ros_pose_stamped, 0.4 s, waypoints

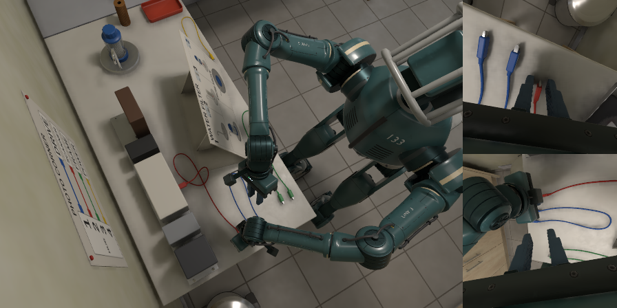R 505 -28 215, 14 35 -93, 13 -94 -33, 25. L 571 47 16, 5 -2 -100, 99 10 5, 21. Base. Camera 731 68 1134, -24 -25 -94, -84 54 7
right_pose: {position: {x: 0.5052, y: -0.0285, z: 0.2146}, orientation: {x: -0.981, y: -0.050, z: -0.079, w: 0.173}}
right_gripper: {position: 0.0247}
left_pose: {position: {x: 0.5709, y: 0.0470, z: 0.0165}, orientation: {x: 0.671, y: 0.741, z: 0.009, w: 0.024}}
left_gripper: {position: 0.0207}
base: {forward: 0.0000, left: 0.0000, turn_left: 0.000}

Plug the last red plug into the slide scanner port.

left_pose: {position: {x: 0.5713, y: 0.0472, z: 0.0146}, orientation: {x: 0.673, y: 0.739, z: 0.009, w: 0.024}}
